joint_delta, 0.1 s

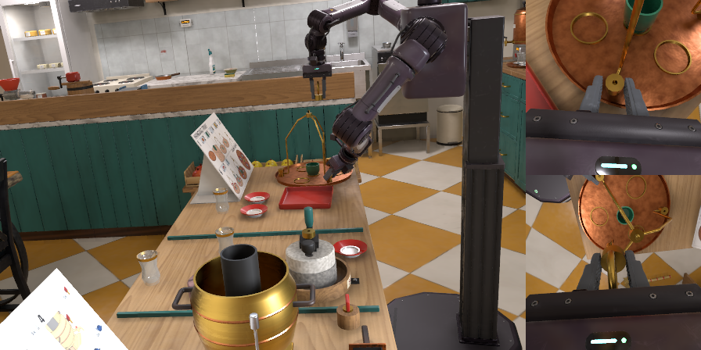R joints 128 48 -125 109 -76 21 -132, 463 -247 327, 1 0 -100, 99 15 1, 32. L joints 43 17 -104 91 9 -50 -112, 414 -124 36, 58 -40 -71, -57 -82 0, 29. Torso joints 818. Base. Camera 87 1716 651, 29 -91 -30, -96 -28 -10

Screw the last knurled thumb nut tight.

R500499501500500501501490 L490476490488548450510487 B500500500
